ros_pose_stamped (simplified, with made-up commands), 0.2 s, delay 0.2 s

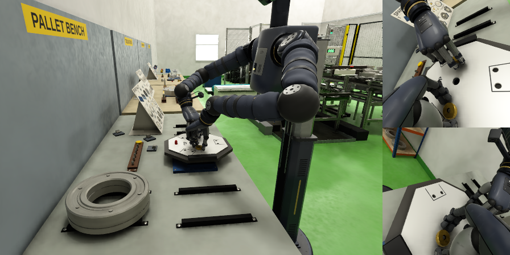R 408 10 80, 0 0 -100, -45 90 0, 36, tips 15 21 124, 24 72 126, 6 72 126, -10 40 66, -22 39 59. L 403 150 80, 0 0 -100, -59 81 0, 35, tips 15 -22 124, 24 -72 125, 6 -72 125, -10 -40 66, -21 -39 60. Base. Camera 496 1029 463, -6 -94 -32, -100 7 0
right_pose: {position: {x: 0.4081, y: 0.0105, z: 0.0800}, orientation: {x: -0.229, y: 0.973, z: -0.001, w: 0.001}}
right_gripper: {position: 0.0363}
right_thumb: {thumb_x: 0.0149, thumb_y: 0.0208, thumb_z: 0.1245}
right_index: {index_x: 0.0242, index_y: 0.0722, index_z: 0.1256}
right_middle: {middle_x: 0.0059, middle_y: 0.0720, middle_z: 0.1255}
right_ring: {ring_x: -0.0102, ring_y: 0.0404, ring_z: 0.0663}
right_little: {little_x: -0.0216, little_y: 0.0394, little_z: 0.0594}
left_pose: {position: {x: 0.4031, y: 0.1500, z: 0.0803}, orientation: {x: 0.309, y: -0.951, z: 0.000, w: 0.002}}
left_gripper: {position: 0.0354}
left_thumb: {thumb_x: 0.0151, thumb_y: -0.0216, thumb_z: 0.1240}
left_index: {index_x: 0.0237, index_y: -0.0723, index_z: 0.1253}
left_middle: {middle_x: 0.0060, middle_y: -0.0718, middle_z: 0.1249}
left_ring: {ring_x: -0.0099, ring_y: -0.0401, ring_z: 0.0663}
left_little: {little_x: -0.0214, little_y: -0.0393, little_z: 0.0596}
base: {forward: 0.0000, left: 0.0000, turn_left: 0.000}

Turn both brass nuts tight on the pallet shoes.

right_pose: {position: {x: 0.4077, y: 0.0112, z: 0.0799}, orientation: {x: -0.561, y: 0.828, z: -0.001, w: 0.003}}
right_gripper: {position: 0.0366}
right_thumb: {thumb_x: 0.0150, thumb_y: 0.0208, thumb_z: 0.1245}
right_index: {index_x: 0.0242, index_y: 0.0725, index_z: 0.1256}
right_middle: {middle_x: 0.0059, middle_y: 0.0721, middle_z: 0.1255}
right_ring: {ring_x: -0.0102, ring_y: 0.0402, ring_z: 0.0660}
right_little: {little_x: -0.0214, little_y: 0.0394, little_z: 0.0595}
left_pose: {position: {x: 0.4039, y: 0.1500, z: 0.0805}, orientation: {x: 0.639, y: -0.769, z: 0.002, w: 0.000}}
left_gripper: {position: 0.0356}
left_thumb: {thumb_x: 0.0148, thumb_y: -0.0219, thumb_z: 0.1241}
left_index: {index_x: 0.0237, index_y: -0.0723, index_z: 0.1252}
left_middle: {middle_x: 0.0060, middle_y: -0.0719, middle_z: 0.1249}
left_ring: {ring_x: -0.0099, ring_y: -0.0403, ring_z: 0.0658}
left_little: {little_x: -0.0208, little_y: -0.0394, little_z: 0.0591}
base: {forward: 0.0001, left: 0.0000, turn_left: 0.000}
